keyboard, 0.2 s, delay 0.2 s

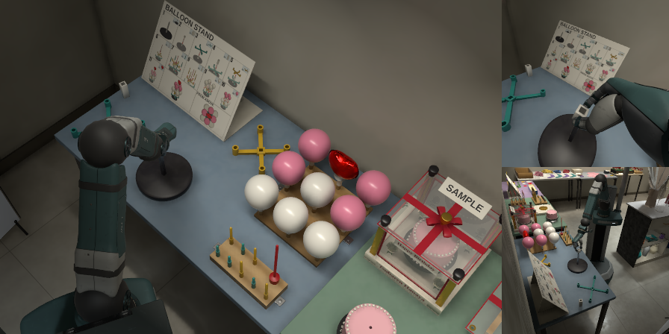R -265 1415 1087, -33 91 24, 59 0 81, 7, tips 18 31 124, 16 62 125, 7 45 63. Base. Camera 1597, 1 82 58, 100 -1 0

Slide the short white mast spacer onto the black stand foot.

> d1 q1 l1 x7
